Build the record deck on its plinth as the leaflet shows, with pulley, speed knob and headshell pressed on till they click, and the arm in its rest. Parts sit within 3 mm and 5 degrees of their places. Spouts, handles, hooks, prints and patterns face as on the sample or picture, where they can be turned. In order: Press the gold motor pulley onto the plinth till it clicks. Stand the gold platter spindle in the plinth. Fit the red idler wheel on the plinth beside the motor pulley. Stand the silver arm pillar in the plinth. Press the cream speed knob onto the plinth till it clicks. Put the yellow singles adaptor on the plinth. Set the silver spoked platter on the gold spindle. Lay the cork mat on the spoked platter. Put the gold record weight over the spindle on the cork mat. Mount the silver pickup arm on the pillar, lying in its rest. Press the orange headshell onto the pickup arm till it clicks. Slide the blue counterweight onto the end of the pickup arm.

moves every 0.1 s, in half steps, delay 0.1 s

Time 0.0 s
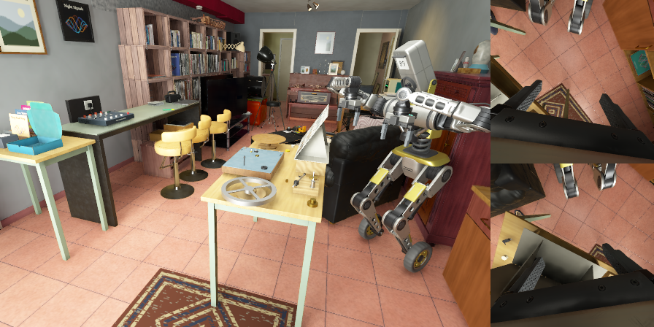C522 R643581616500600500543500410110e643537687 L674587547500600500543500410110e726548499

hold
R500494500 L500494500
R500480500e500482500 L500480500e500482500
R500464500e500464500 L500464500e500464500
R500454500e500456500 L500456500e500456500
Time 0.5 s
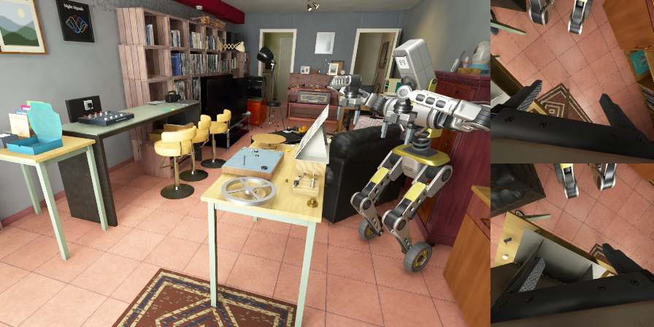C522 R643578616500600500543500410110e643535687 L674584547500600500543500410110e726546499

R500456500e500458500 L500456500e500456500
R500462500e500460500 L500460500e500460500
R500474500e499468502 L500474500e501470498
hold
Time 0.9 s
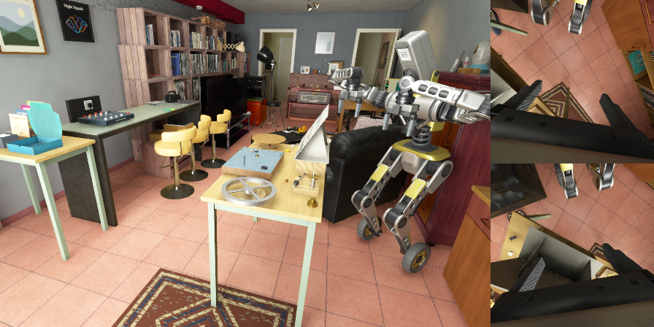C522 R643569616500600500543500410110e643526687 L674574547500600500543500410110e726537499

hold
hold
hold
hold
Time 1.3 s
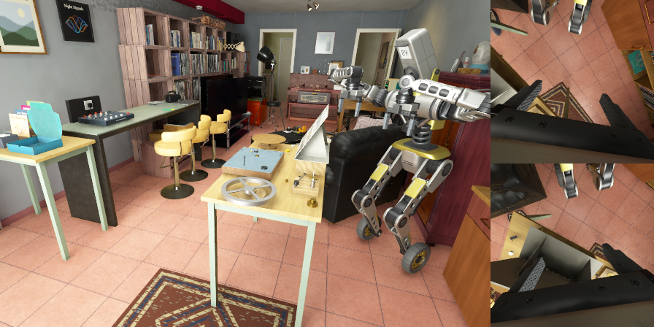C522 R643569616500600500543500410110e643524687 L674574547500600500543500410110e726535499

B501500502
B503500509
B506500520
B510500531
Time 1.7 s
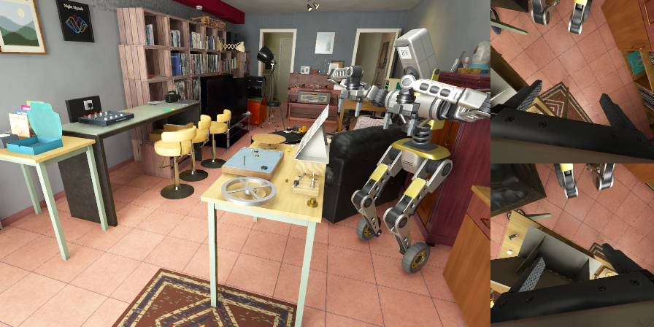C522 R642568614500600500545500411110e642524686 L675574545500600500545500411110e727535498

L501500498 B513501542
R499500497 B516501552
B519501561
R501500498 B522501568
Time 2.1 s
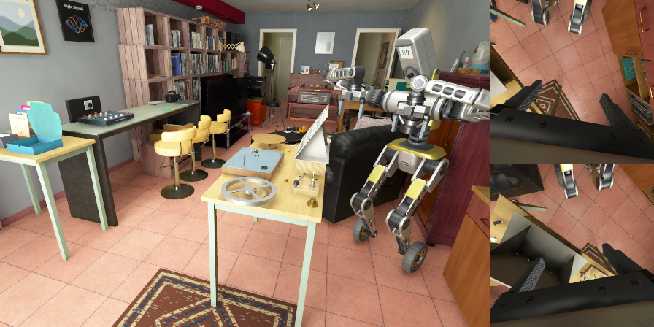C522 R639568597500600500557500418110e630524670 L680574533500600500557500418110e737535494

B523501573
L503500499 B524502576
B524502577
B524502577
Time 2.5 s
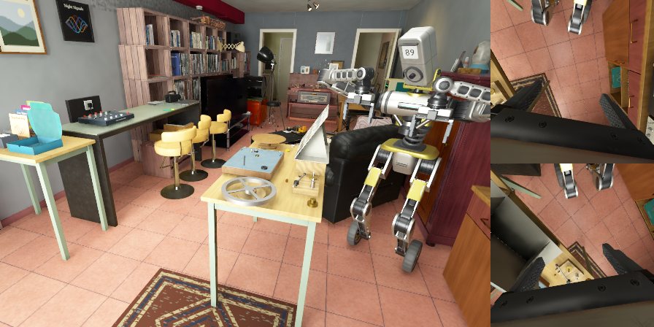C522 R638568568500600500574500432110e613524639 L693574516500600500574500432110e756535491

B523502575
B522501571
B521501566
B518501558
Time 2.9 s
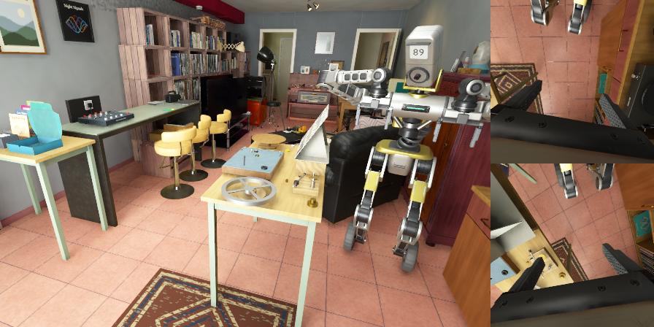C522 R644568541500600500587500450110e604524604 L709574502500600500587500450110e776535492

B515501549
L499500502 B512501539
R499500502 L497500501 B509500529
B505500517
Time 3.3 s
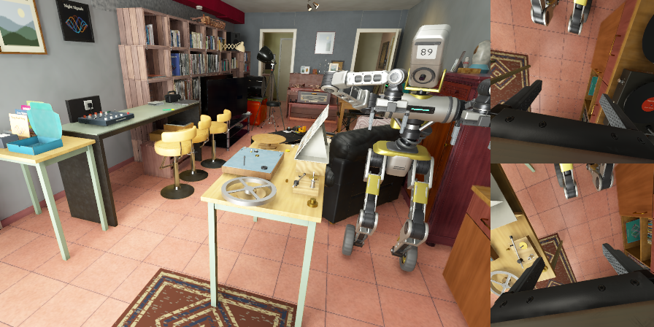C522 R650568524500600500593500463110e602524579 L720574495500600500593500463110e790535495

R497500503 L497500501 B503500506
B505500500
B511500499
B519500500
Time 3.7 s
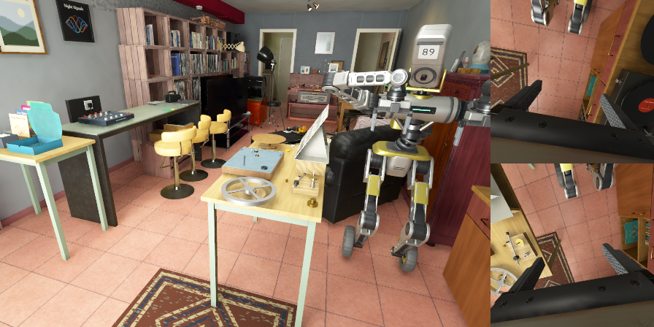C522 R651568522500600500594500465110e601524574 L721574493500600500594500465110e792535495

B527500500
B534500500
B540500500
L501500498 B546500500
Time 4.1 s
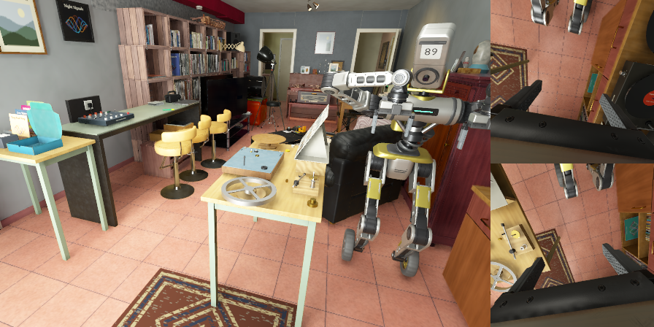C522 R646568510500600500594500465110e598524564 L716574482500600500594500465110e788535484

B551500500
B556500500
B560500500
B564500500
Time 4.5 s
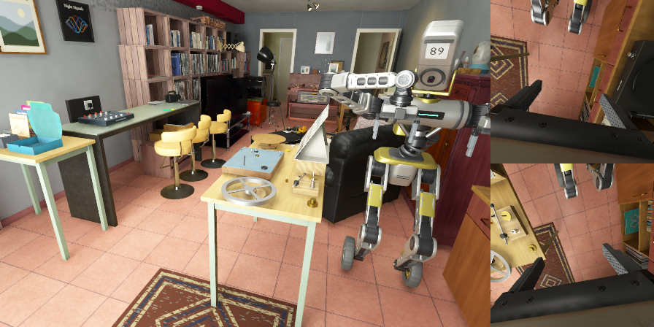C522 R638568488500600500594500465110e590524543 L708574460500600500594500465110e780535464

B567500500
B569500499
B571500499
B572500500
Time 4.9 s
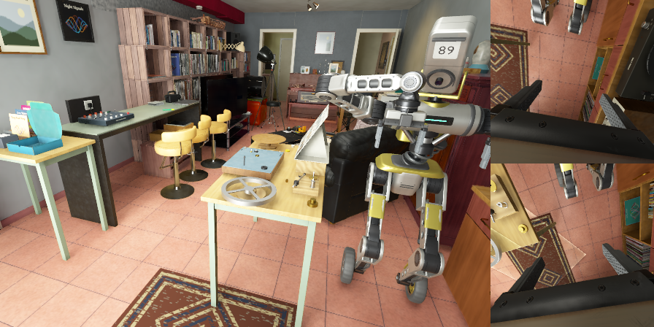C522 R627568461500600500593500465110e579524516 L698574432500600500593500464110e770535437

B571500500
B570500500
B569500500
B567500500
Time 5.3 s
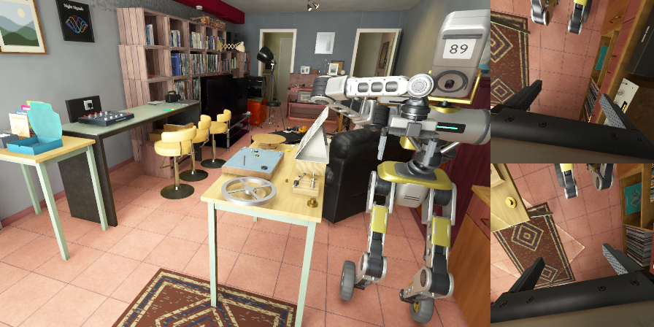C522 R616568432500600500594500465110e568524487 L687574403500600500593500465110e759535408

B564500500
B560500500
B556500500
B551500500
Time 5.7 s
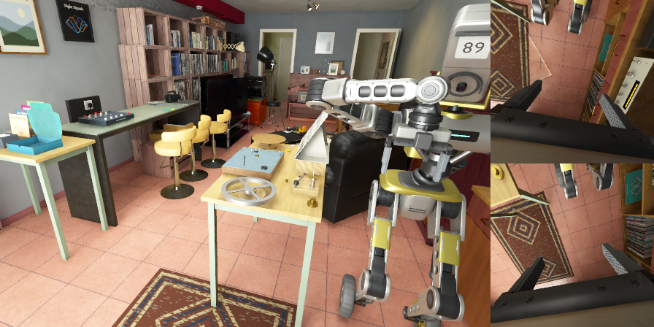C522 R607569406500600500594500465110e558524460 L677574377500600500593500465110e749535381

B545500500
B539500499
B533500499
B526500500
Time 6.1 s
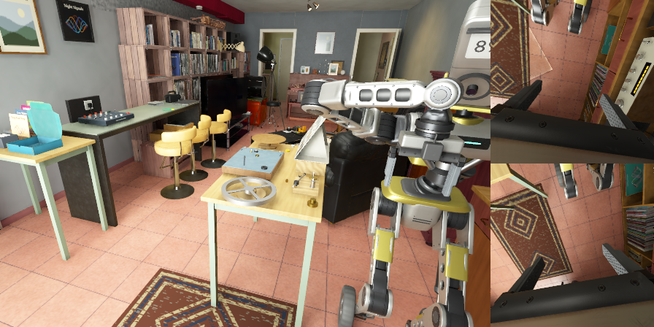C522 R600569388500600500593500464110e551524442 L670574360500600500593500464110e741535362

B519500500
B512500500
hold
B503500497
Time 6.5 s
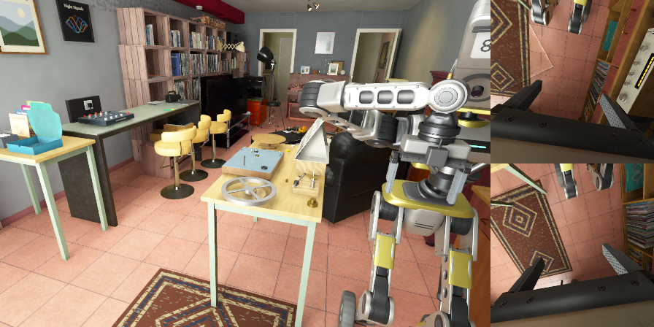C522 R597569381500600500593500464110e548524433 L667574353500600500593500464110e738535354

B506500491
B512499484
B518499477
L498500499 B523499470
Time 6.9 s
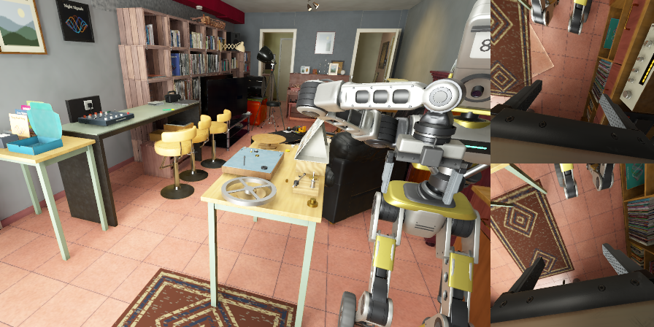C522 R593568381500600500592500461110e546524434 L663574350500600500592500461110e734535349

B528500463
B532499457
B537498452
L497500501 B541498447
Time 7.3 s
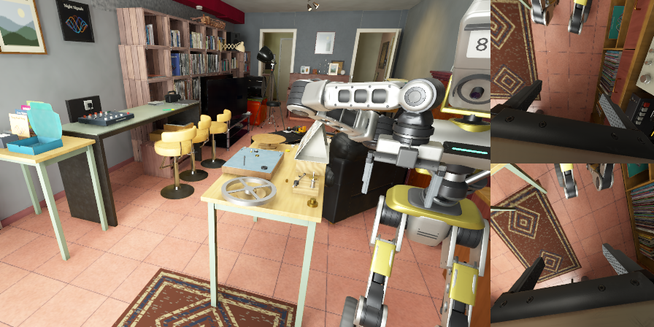C522 R580568378500600500587500451110e540524436 L645574339500600500587500451110e718535332

B544498441
B547497436
R499500502 B550497432
B554497429
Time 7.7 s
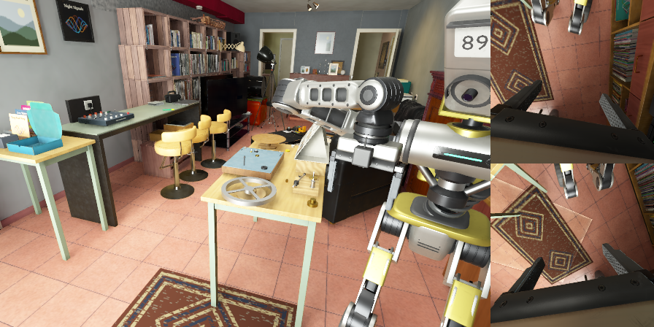C522 R559568378500600500576500436110e531524442 L616574328500600500576500436110e687535308

B556496426
B558495422
L497500501 B560495419
R499500502 B562496418
